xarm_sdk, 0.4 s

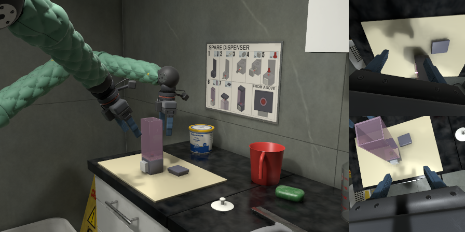R 661 36 195, 49 20 -85, 38 -93 0, 78. L 812 232 143, -6 -1 -100, 11 -99 0, 86. Base. Camera 569 -1074 465, 21 96 -20, 98 -21 0
right.set_servo_cartesian([661.1, 36.0, 195.2, -179.9, -32.1, 22.0])
right.set_gripper_position(605)
left.set_servo_cartesian([812.3, 232.1, 143.0, -179.9, 3.6, 6.4])
left.set_gripper_position(668)
base.move(0.0, 0.0, 0.0)

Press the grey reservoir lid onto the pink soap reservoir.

right.set_servo_cartesian([643.6, -36.7, 191.0, -179.9, -13.4, 22.0])
left.set_servo_cartesian([831.2, 158.1, 103.5, -179.8, 13.3, 19.0])
